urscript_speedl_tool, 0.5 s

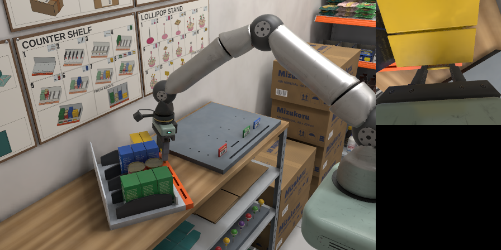R -108 642 1054, -9 100 -4, -36 0 93, 49. Base. Camera 688, -1 45 89, 100 3 0

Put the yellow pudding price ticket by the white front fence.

speedl(in_tool([0.000, 0.000, 0.001, 0.00, 0.00, 0.00]), a=5)
rq_move(106)
set_base([0.000, 0.000, 0.000])
